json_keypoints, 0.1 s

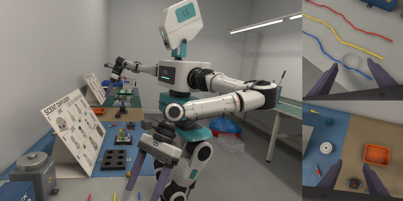R 439 -329 179, 37 -9 -92, -22 -97 0, 60. L 484 523 63, 45 19 -87, 39 -92 0, 84. Base. Camera 641 918 449, -39 -89 -24, -92 39 5
{"right": {"points": [394.0, -318.2, 289.8, 447.5, -289.8, 178.9, 429.8, -367.4, 179.0]}, "left": {"points": [430.5, 500.3, 167.8, 504.8, 475.3, 63.2, 464.1, 570.5, 62.8]}, "base": [0.0, 0.0, 0.000]}

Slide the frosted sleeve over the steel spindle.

{"right": {"points": [394.1, -318.0, 289.9, 447.6, -289.6, 178.9, 429.9, -367.2, 179.0]}, "left": {"points": [435.5, 508.7, 150.6, 509.4, 484.5, 45.5, 468.6, 579.7, 46.0]}, "base": [-0.1, 0.0, 0.000]}
